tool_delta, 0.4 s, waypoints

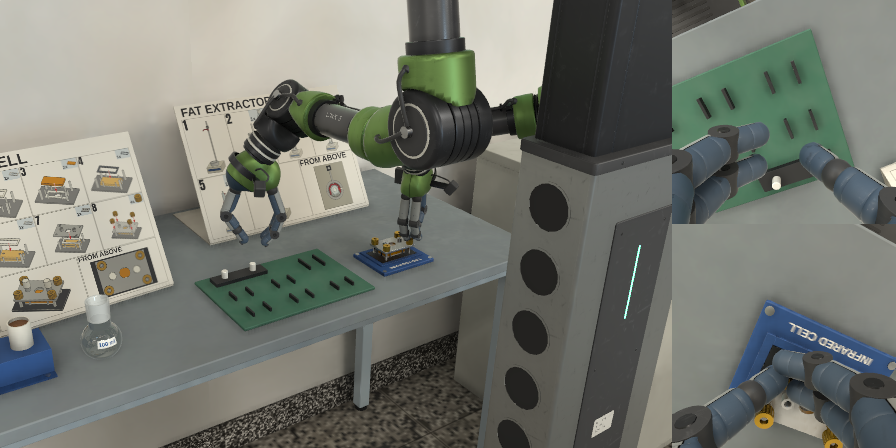R 173 622 1381, 0 100 -1, -43 -1 -90, 0, tips 0 -6 145, 12 2 144, -12 8 147. L -128 542 1178, -1 100 0, -99 0 -14, 20, tips 0 19 145, 12 -18 147, -12 -18 147. Base. Camera 681, 1 40 92, 100 -2 0

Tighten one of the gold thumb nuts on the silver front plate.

R499503499501500558500t500511495i500498499m500488495 L500500500500500500499t500500500i500501500m500500500 B500500500
